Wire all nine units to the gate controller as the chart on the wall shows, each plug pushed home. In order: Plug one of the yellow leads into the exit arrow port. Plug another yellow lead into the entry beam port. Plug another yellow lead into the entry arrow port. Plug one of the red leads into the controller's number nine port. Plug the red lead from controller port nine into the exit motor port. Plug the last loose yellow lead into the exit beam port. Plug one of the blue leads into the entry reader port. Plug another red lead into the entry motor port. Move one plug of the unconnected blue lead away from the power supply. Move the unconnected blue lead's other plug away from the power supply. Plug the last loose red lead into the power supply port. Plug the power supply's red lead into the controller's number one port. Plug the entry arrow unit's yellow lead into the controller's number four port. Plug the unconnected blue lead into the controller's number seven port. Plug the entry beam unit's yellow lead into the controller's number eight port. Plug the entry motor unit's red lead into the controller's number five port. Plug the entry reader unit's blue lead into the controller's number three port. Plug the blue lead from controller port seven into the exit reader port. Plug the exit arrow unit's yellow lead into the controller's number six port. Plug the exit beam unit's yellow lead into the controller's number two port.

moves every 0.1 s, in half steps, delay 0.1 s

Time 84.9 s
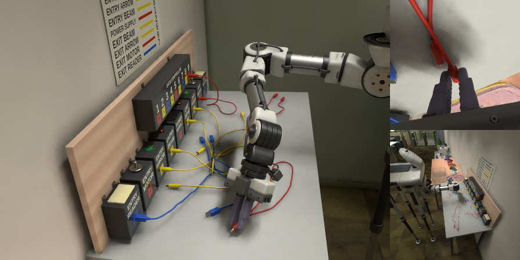C529 R513656410464585462571500430012e543589520

R432450561500552500500
R414474571500562500500e506482506
R407492571499568502500e499490494
R407498566501570503500e491498480
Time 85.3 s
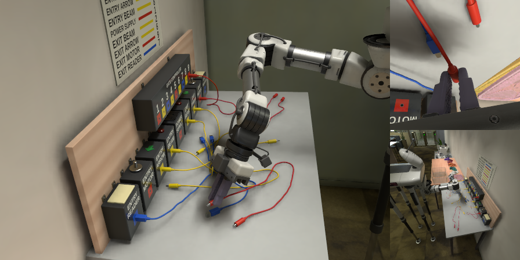C529 R498647423452585478540499408012e546583523

R405504562502570501500e486506470
R400510559502566501500e484506461
R401516550499554502500e482514458
R407518540501540503500e483522460
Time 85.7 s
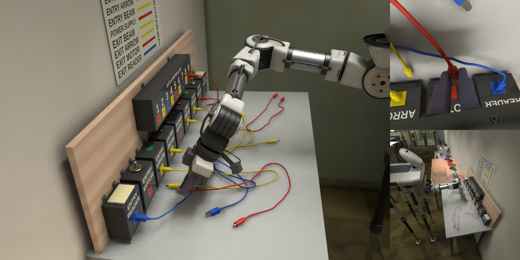C529 R475649437448585505488499401012e543584515

R428518527502522501500e488520471
R450514515500508500500
R475508505
hold
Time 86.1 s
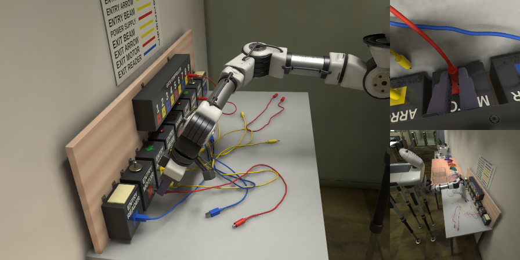C529 R464652441449585510477498403012e541588511

hold
hold
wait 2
R497500501502500501500
R493500500
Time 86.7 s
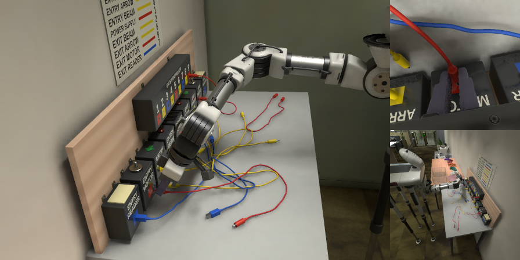C529 R464652441449585510478498402012e541588511

R490500501
R490500501
R492500502
R492500502
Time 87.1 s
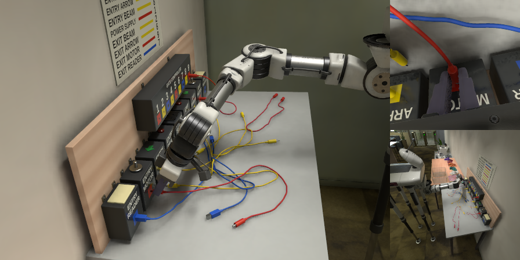C529 R462652442449585511478499402012e540588510

R488500504
R487500506
R483500508500502504500
R480500509501502506500
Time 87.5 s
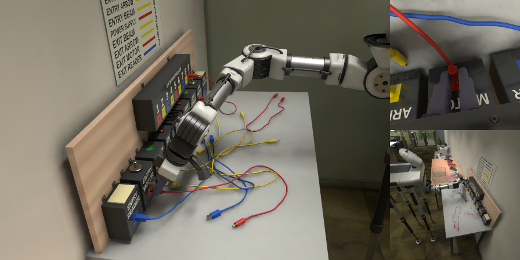C529 R462652442450586511478499402012e540588510

R479500510
R476500511503500507500
R472500513
R471498515502502508500
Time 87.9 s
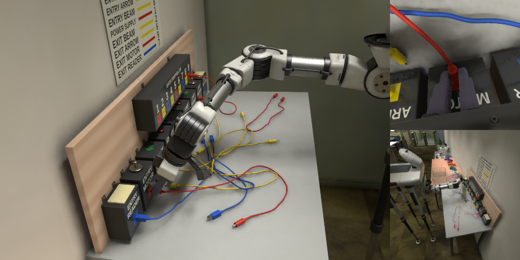C529 R461652442449586511478500402012e540589510

R468498517501502510500
R465498520
hold
R472498518
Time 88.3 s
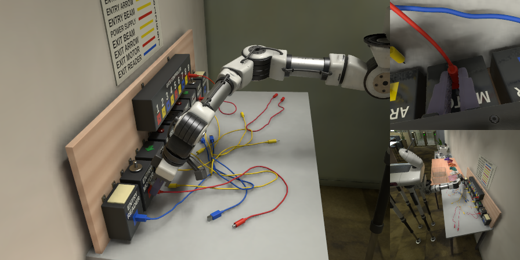C529 R460652442449585510478499402011e540589510

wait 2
R487498509502500504500e499492497
R500500500500500500516e499492497
R504500498
hold
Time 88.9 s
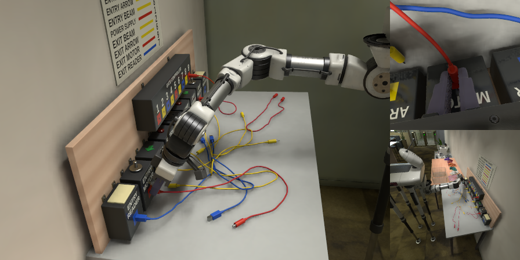C529 R460652442450586510478498402011e540588510

R503500499502498501500
hold
R500500500500500500500
R502498501
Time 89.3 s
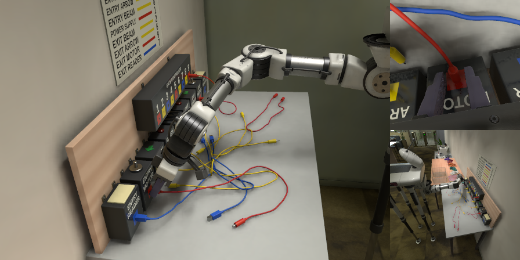C529 R460652442449586510479499402027e540588510

R510484499
R523470501
R540458519500508500500
R554456545500516500500e522462547
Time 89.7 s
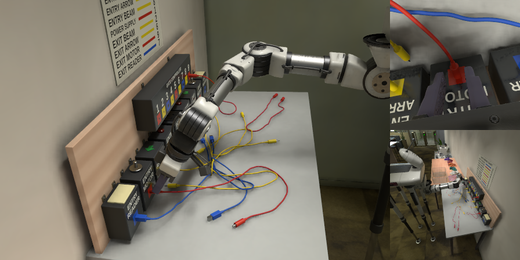C529 R464648442449585510478499402027e541586511

R559468574500526500500e529462559
R557482596500536500500e531472563
R553494610499546497500e533482564
R551502614499552497500e533486559
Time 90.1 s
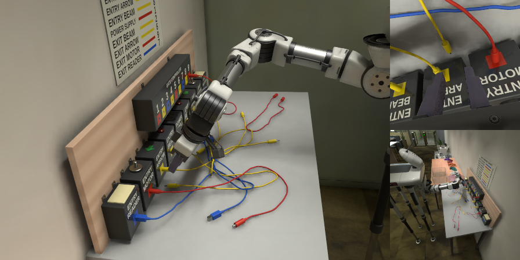C529 R477642461453586522454498411027e548579526

R549504615501556498500e532492554
R551504616501558498500e535492553
R551504616500560500500e536494552
R552504615500560500500e537496550
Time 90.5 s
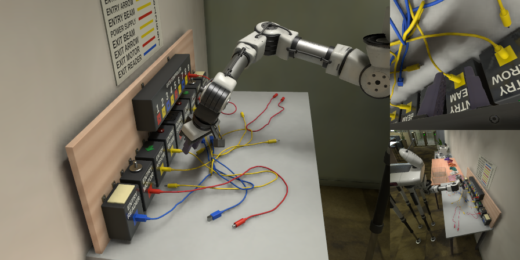C529 R486643482465586537426499432027e553577534

R552504612501558498500e538498548
R552504612501556498500e541498548
R550510611500552500500e546502551
R546518606500546500500e547506549
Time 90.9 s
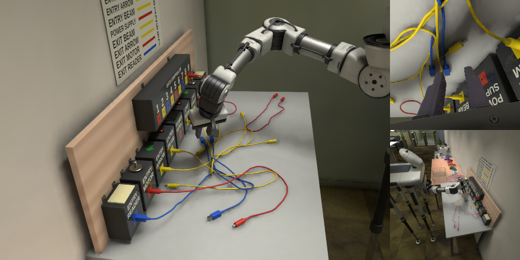C529 R498644508484586548404498472027e564577548

R537536590499538497500e536516540
R523548572499528497500
R508548543500516500500
R499540521
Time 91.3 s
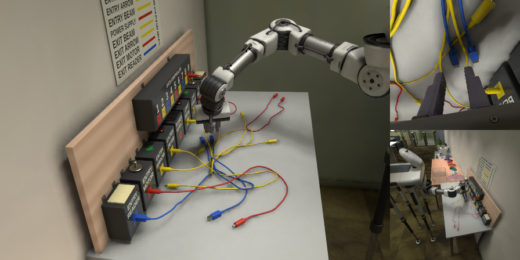C529 R503653524496587550400499493027e570581555

R498524506
R499508502
hold
hold
R500500500500500500492
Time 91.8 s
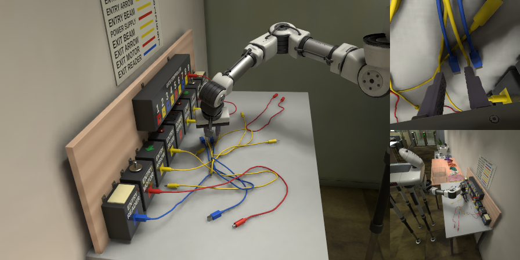C529 R503656525496587550400499493027e570583555

hold
hold
hold
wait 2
R500504504
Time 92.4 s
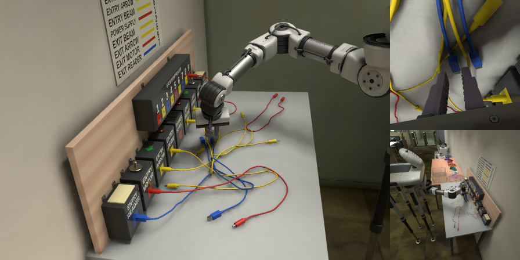C529 R503656525496587550400499493019e570583555

R498510511503498499500
R499518516
R499524516502498501500
R499524513502498501500
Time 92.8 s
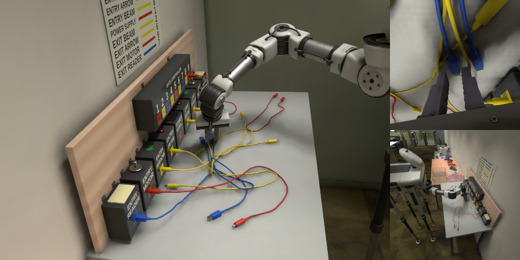C529 R503659528495586551400499492019e570585556

R499520509e498504499
R498514503
hold
hold
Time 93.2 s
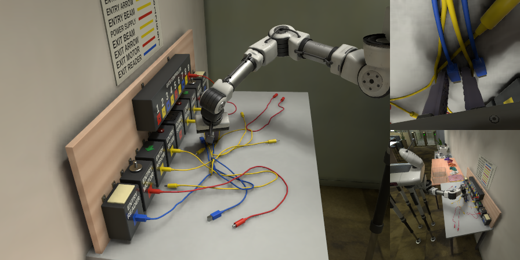C529 R502662529495586551400499491019e570586556

R502500501500500500480
hold
R500500500
hold
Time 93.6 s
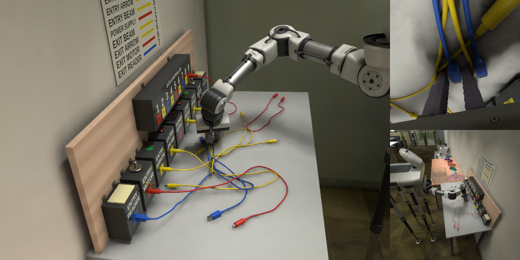C529 R502662529495586552400499491013e570586556

hold
hold
hold
hold
R506484506
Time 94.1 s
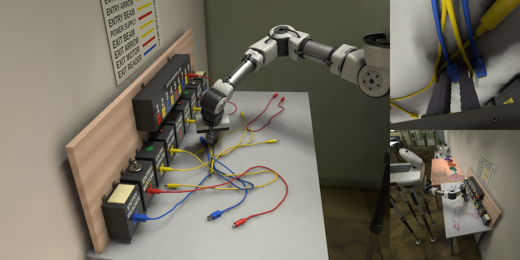C529 R502662529495586551400499491013e570586556

R514468516
R525458531500504500500
R534458539500510500500e541472524
R543460544500514500500e548470526
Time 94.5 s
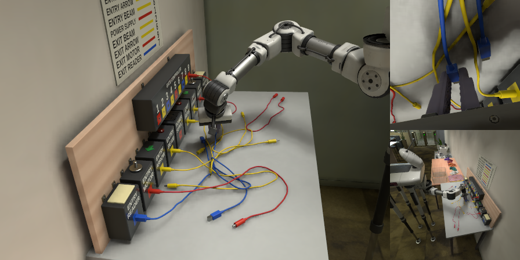C529 R507655534496586552400499494013e577581560

R545462545500516500500e549472524
R547470549501520498500e547480523
R544478554501524498500e544486521
R541496558500526500500e540494519
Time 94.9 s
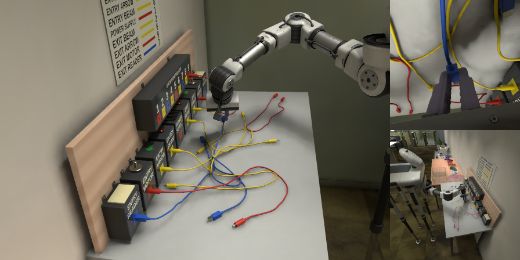C529 R517648544503586552400499508013e586577564

R535512561500526500500e534504517
R526530560500524500500e524518515
R520540558501520498500e519522515
R517546554501516498500e517524514
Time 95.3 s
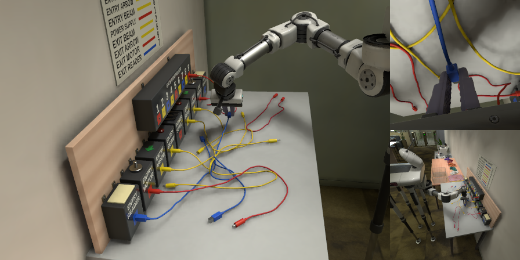C529 R523653557513586550403499525013e592579568

R517546551500512500500e518522512
R516540541
R514528530
R507514514
